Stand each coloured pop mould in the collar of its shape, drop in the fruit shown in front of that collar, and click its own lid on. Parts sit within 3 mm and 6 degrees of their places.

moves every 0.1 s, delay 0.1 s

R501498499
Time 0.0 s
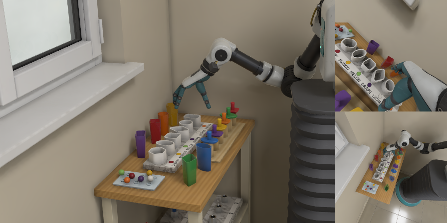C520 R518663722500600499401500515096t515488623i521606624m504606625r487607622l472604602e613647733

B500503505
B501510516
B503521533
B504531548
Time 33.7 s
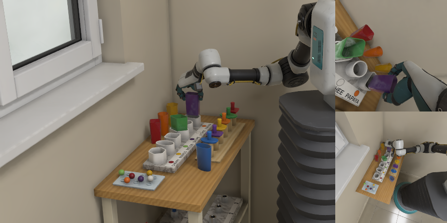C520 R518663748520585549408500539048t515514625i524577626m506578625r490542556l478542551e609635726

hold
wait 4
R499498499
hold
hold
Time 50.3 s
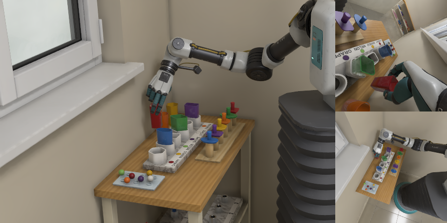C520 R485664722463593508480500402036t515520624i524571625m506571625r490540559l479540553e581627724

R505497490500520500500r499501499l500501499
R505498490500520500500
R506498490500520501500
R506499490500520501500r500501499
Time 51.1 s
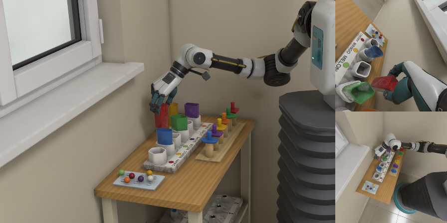C520 R489662715472593526432500426036t515520624i524571626m506571625r490542556l478541551e595634724

R504498491500520500500
R505498491500520500500
R505498491500520500500
R505498491500520500500
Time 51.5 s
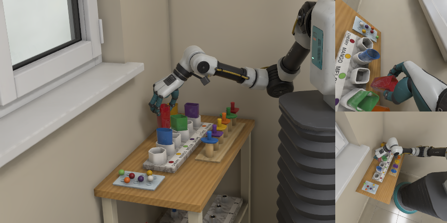C520 R491662712480593532415500448036t515520624i524571626m506571625r490542556l478541551e595642715

R505499491501519500500
R505499491501519500500
R504499491501520500500
R504498491500520500500
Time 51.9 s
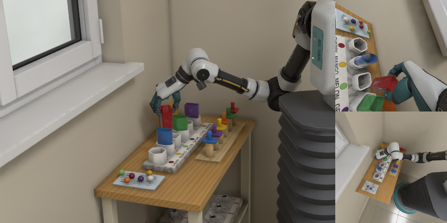C520 R494663709489593536404500472036t515520624i524571626m506571625r490542556l478541551e593649701

R505498491500520500500
R505498492501519500500
R505499492501519499500
R504499492500520500500
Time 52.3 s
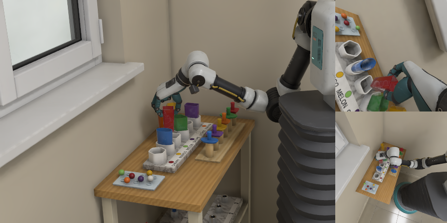C520 R496662706499593537400499500036t515520624i524571626m506571625r490542556l478541551e590653687

R504499492500520500500
R505499492501519500500
R504500493501516500500
R503501494500512500500
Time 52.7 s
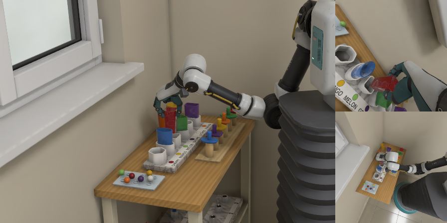C520 R497663703510593536404500527036t515520624i524571626m506571625r490542556l478541551e586654675

R502500496500507500500
R502499498
hold
hold
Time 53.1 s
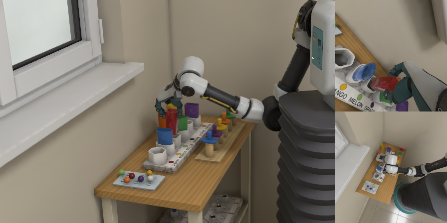C520 R498663702514593535407499538036t515520624i524571626m506571625r490542556l478541551e584654671

hold
R499504497501501498500
R498511496502502497500
R498517496
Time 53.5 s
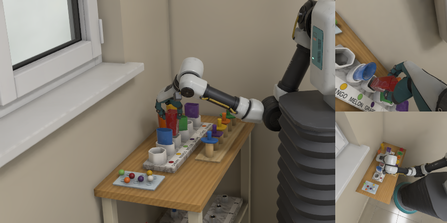C520 R498665702516592535408501539036t515520624i524571626m506571625r490542556l478541551e584654670

R500521498
R501521499
R502517499
R501508499
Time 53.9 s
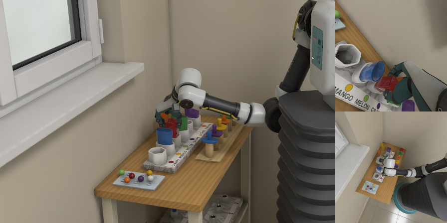C520 R498673701517592536408502539036t515520624i524571626m506571625r490542556l478541551e586655669

hold
hold
Rt501509499i499495499m500496499
Rt500503500i500498500m500499500
R501498499t500499500i500501500m500501500
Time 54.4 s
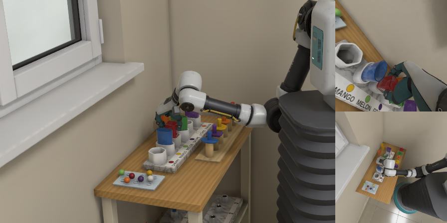C520 R498675701517592536408501539036t515520624i524571626m506571625r490542556l478541551e587655669

R501496499t500497500i500503500m500503500
R501487499t500495500i500505500m500505500
R502477500500501500500t500490500i500512500m500510500r500500503l500499502
R509470503499504501500t500494500i500509500m500508500r500499504l500498505
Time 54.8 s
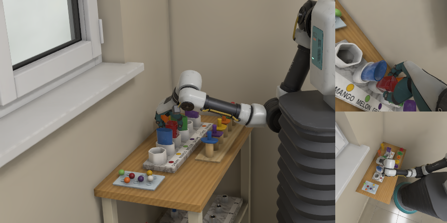C520 R498673701517592536408502539042t515517625i524574626m506574625r490542556l478541551e586655669

R518470507497508502500r500498507l500499504
R527476512494513504500
R530484516493516504500r500499505l501500502
R528491519493517505500r500500502l500500502
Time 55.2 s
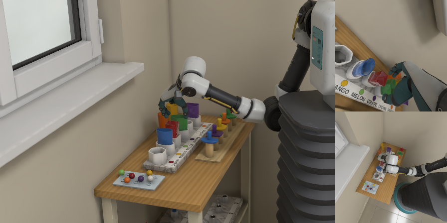C520 R504663704517594530412501548057t515511625i524583626m506582625r490540563l478540556e586655672

R521494522493517505500r500500502
R511497526493517506500l500500502
R501497529493517506500r500500501
R490499533494518506500
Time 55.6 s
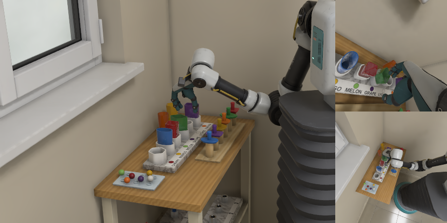C520 R512661712515597517426500567057t515511624i524583626m506582625r490540565l478540558e591654686

R481499537495518507500
R471500539495517508500l501499501
R466502540496516508500t500501500
R464507538497514507500
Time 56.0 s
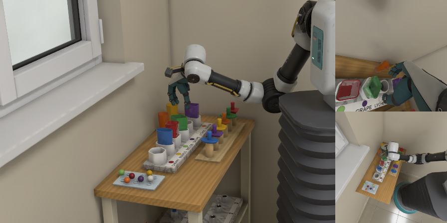C520 R505661726509599505445500583057t515511624i524583626m506582625r490540566l478540559e588648701

R466511534498512506500
R475514524498509505500
R485515514499505503500
R494510505500502502500
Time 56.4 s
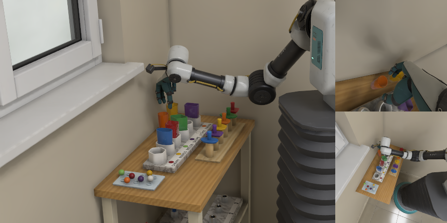C520 R492666740502600500460501592056t515511624i524583626m506582625r490540566l479539560e578642704

hold
R501499498
hold
hold
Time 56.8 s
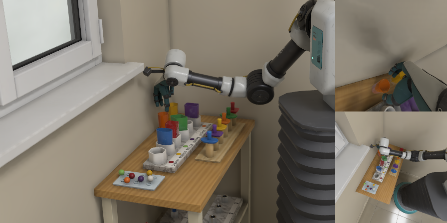C520 R490669742500600500462500592056t515511625i524583626m506582625r490540566l479539560e577641703

hold
R500509499
R500520499
R500527498
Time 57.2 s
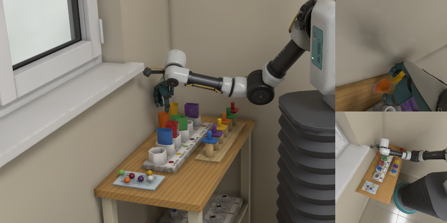C520 R490670742500600500462500592056t515511624i524583626m506582625r490540566l479539560e577642703

R500523499501500500500
R501514499
hold
hold
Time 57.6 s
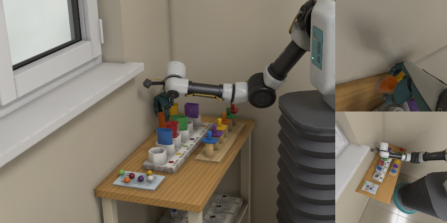C520 R490680742500600500462500592056t515511624i524583626m506582625r490540566l479539560e578644700

hold
Rt500505500i500496500m500495500
hold
Ri500496500m500495500
Rt500504500i500494500m500495500
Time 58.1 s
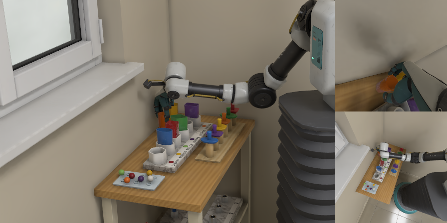C520 R490680742500600500462500592049t515515625i524579626m506578625r490540566l479539560e578644700

Rt500504500i500494500m500495500
Rt500504500i500494500m500495500
Rt500504500i500493500m500495500
Rt500504500i500493500m500495500
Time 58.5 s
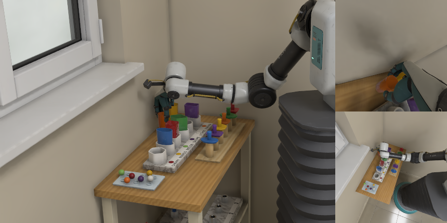C520 R490680742500600500462500592039t515519625i524573626m506573625r490540566l479539560e578644700

Rt500501500i499498500m500499500
Rt501506499i499498499m500498499
Rt501511498i499496498m500497498r500500497l500500498
Rt501513497i499494498m500495498
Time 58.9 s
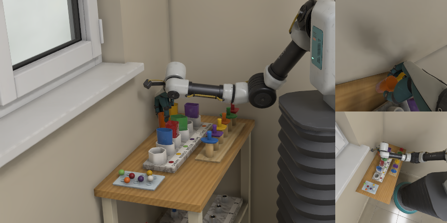C520 R490680742500600500462500592037t515519625i524571626m506571625r490540566l479539560e578644700

Rr500500497l501500497
Rt501512498i499492499m500494499r500500497l501501497
R501492499r500500497
R501483499r500500497l500500498
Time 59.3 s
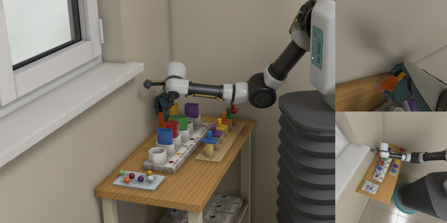C520 R490680742500600500462500592035t515521624i524571626m506571625r490540562l479539556e578644700

R503470498r500500497l500500498
R506460497500498500500
R515461494500495500500t500513498r500501497l500501498
R528470489500491500500
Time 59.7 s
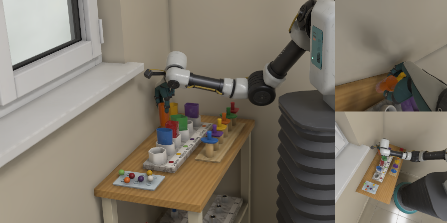C520 R491668741500600501460499592035t515520624i524570626m506570625r490540559l479540554e578642703

R539482485500487500500
R542491484499486500500i499493498r499501499l500501499
R537498485499487500500
R527502488499490499500
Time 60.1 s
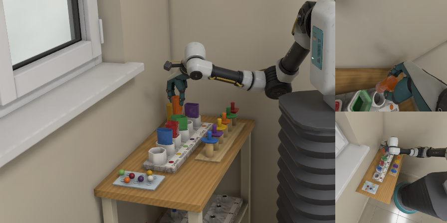C520 R506662736499600501445499584035t514520624i524570626m506570625r490541557l478541552e594641715

R516503492500494499500t501512498i499494499r500501499l500501499
R507501496
hold
hold
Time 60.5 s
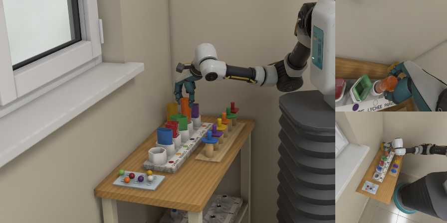C520 R512663733500600501439500579035t514520624i524570626m506570625r490542556l478542551e604638722

hold
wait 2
R499499499
hold
R499499498
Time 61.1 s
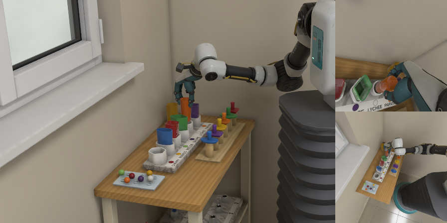C520 R511663733500600500439500580035t514520624i524570626m506570625r490542556l478542551e604638722

hold
hold
R500498499
R500499499
R500506500
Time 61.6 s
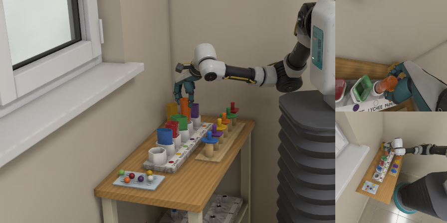C520 R511663733500600500439500580035t514520624i524570626m506570625r490542556l478542551e604638722

R499513500
R499519500
R500520499
R501518499
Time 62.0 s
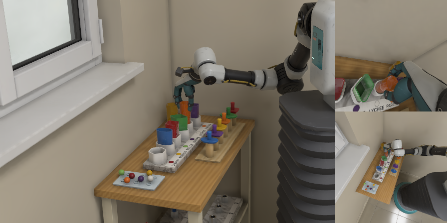C520 R511668734500600500439500580035t514520624i524570626m506570625r490542556l478542551e604640719

R500514498
R500508499
hold
hold
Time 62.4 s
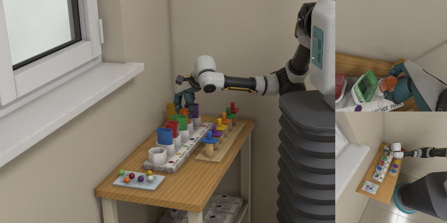C520 R511675734500600500439500580035t514520624i524570626m506570625r490542556l478542551e605643716

hold
R500498499t501510498i500495499m500496498r500501500
Rt500503500i500498500m500499500
R500497499t500499500i500501500m500501500r500499500
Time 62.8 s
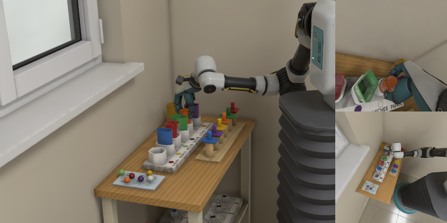C520 R511675734500600500439500580035t514520624i524570626m506570625r490542556l478542551e605643716

R500495499t500497500i499503500m500503500r500499500
R500488499t500495500i500505500m500505500
R499481500t500487500i500515500m500515500r500499504l501498502
R497476507500502501500t501491500i500512500m500512500l500499502
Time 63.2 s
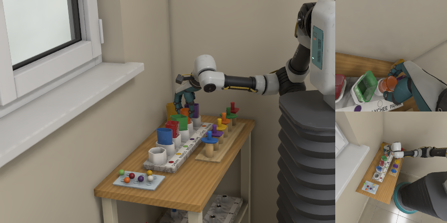C520 R511673734500600500439500580041t514517625i524573626m506573625r490542556l478542551e605642717

R494476516498505502500t501495500m500508500r500499507l501498506
R490482530497508504500i500501500l500499503
R486489541496511506500r500500504l501498504
R484495547495513508500i500499500r500500502l500499503
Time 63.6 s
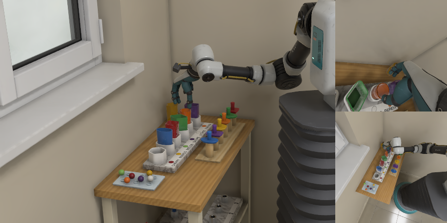C520 R509665740497600498444500583061t515509625i524585626m506585626r490540563l479540556e603635725

R484497547496513509500r500500502
R485501544497512508500r500500502
R487505539497511507500l500500501
R491510526498508505500
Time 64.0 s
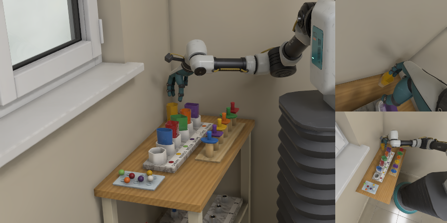C520 R502664759486599494459500591061t515509625i524584626m506585626r490540565l478539559e600627731

R495513515500505503500
R498509505500502502500
hold
hold
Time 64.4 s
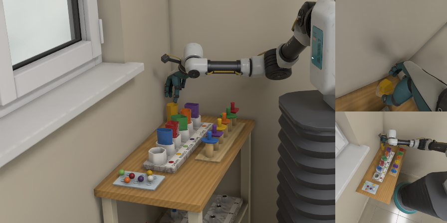C520 R499669767481598493467501594061t515509625i524584626m506585626r490540566l478539559e596629729

R501499499501500500500
R500499499
R500505499
R500515499
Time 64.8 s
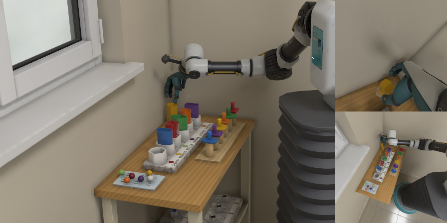C520 R499669767480598493467500594061t515509625i524584626m506585626r490540566l478539559e597629729

R500524499
R500526499
R500519498
R501509498
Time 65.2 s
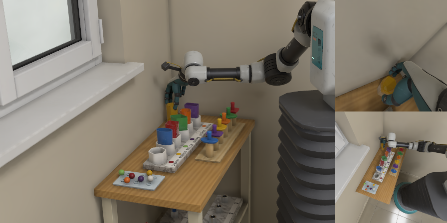C520 R499677767480598493467500594061t515509625i524584626m506585626r490540566l478539559e595633725

hold
hold
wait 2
Rt500504500i500496500m500495500
hold
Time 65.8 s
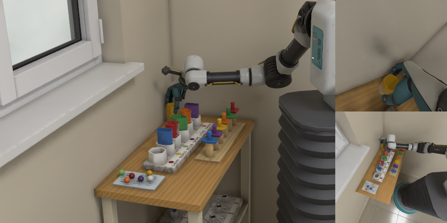C520 R499680767480598493467500594061t515509625i524584626m506585626r490540566l478539559e595634724

Rm500495500
Rt500504500i500495500m500495500
Rt500504500i500494500m500494500
Rt500504500m500494500
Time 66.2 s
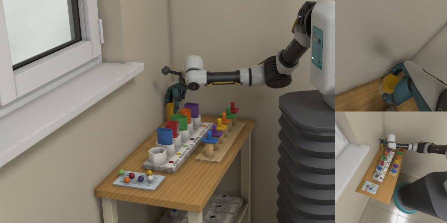C520 R499680767480598493467500594052t515513625i524580626m506579626r490540566l478539559e595634724

Rt500504500i500493500m500494500
Rt500504500i500493500m500494500
Rt500499500i500493500m500499500
Rt500505499i500498499m500498499
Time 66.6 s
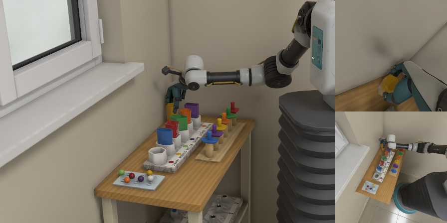C520 R499680767480598493467500594042t515516625i524573626m506573626r490540566l478539559e595634724

Rt500511498i499497498m500497498r500500498l501501498
Rt501514498m500496498r500500497
Rt501509499l501501497
Rt501509499i500495500r500500497
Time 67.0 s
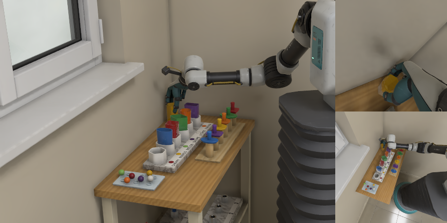C520 R499680767480598493467500594041t515517624i524573625m507573625r490540564l479539558e595634724

R501496499t501510499m500495499r500500497l500500498
R501486499t500511499i499494500l500500498
R500472499i499494499m499494499r500500497l500500498
R500458496500499500500t500512498l500501498
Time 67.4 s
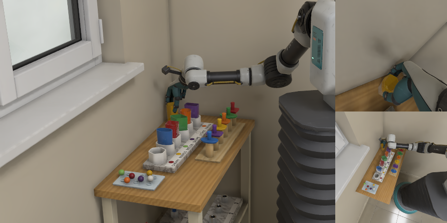C520 R499679767480598493467500594041t515517624i524572626m507572625r490540561l479540555e596634724

R500448493500498500500t501512498r500501497l500501498
R499444486500497500500l500501498
R498445479500495500500
R496451469500492499500r499501498l500501498
